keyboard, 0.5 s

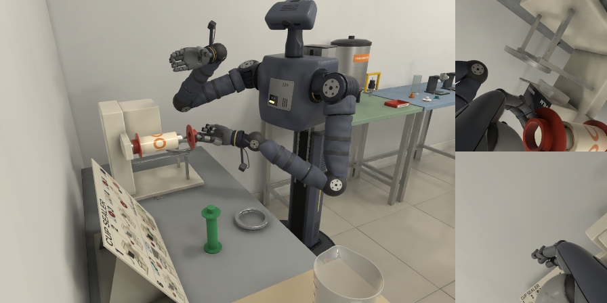R -120 113 1040, 12 0 -99, -99 2 -12, 96, tips 15 -12 123, 21 106 124, 4 106 125, -13 107 122, -28 104 102. L -126 396 1057, -90 -30 -33, 41 -26 -88, 42, tips 15 -18 124, 24 -75 125, 6 -75 125, -10 -43 56, -22 -42 51. Base. Camera 634, -1 40 92, 100 2 0

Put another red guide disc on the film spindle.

L> a8 r1 s4 x15
